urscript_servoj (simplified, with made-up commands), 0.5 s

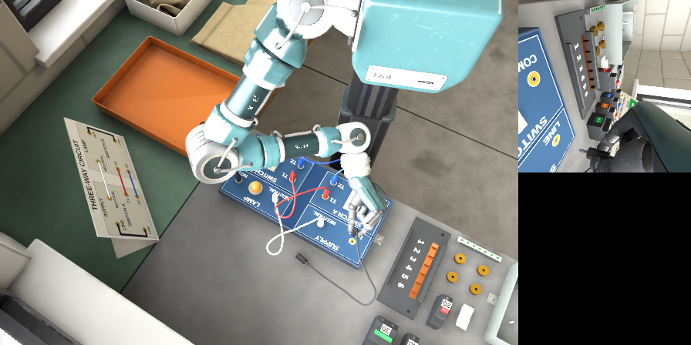R joints 41 30 -126 124 -40 -86 38, 279 8 106, 73 -24 -64, 32 95 0, 0, tips 17 36 124, 16 57 126, 7 45 62, -11 43 56, -22 42 50. Torso joints 882. Base. Camera 634 -103 1113, -41 -13 -90, -21 98 -5
servoj([0.7224, 0.5238, -2.1906, 2.1650, -0.7039, -1.4949, 0.6675])
rq_move(254)
set_thumb([0.017, 0.036, 0.124])
set_index([0.016, 0.057, 0.126])
set_middle([0.007, 0.045, 0.062])
set_ring([-0.011, 0.043, 0.056])
set_little([-0.022, 0.042, 0.050])
set_torso([0.882])
set_base([0.000, 0.000, 0.0000])

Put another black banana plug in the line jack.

servoj([0.6893, 0.5008, -2.2012, 2.0753, -0.7308, -1.4651, 0.7176])
rq_move(255)
set_thumb([0.019, 0.051, 0.119])
set_index([0.019, 0.041, 0.120])
set_middle([0.007, 0.045, 0.063])
set_ring([-0.011, 0.044, 0.055])
set_little([-0.021, 0.042, 0.050])
set_base([0.000, 0.000, 0.0002])
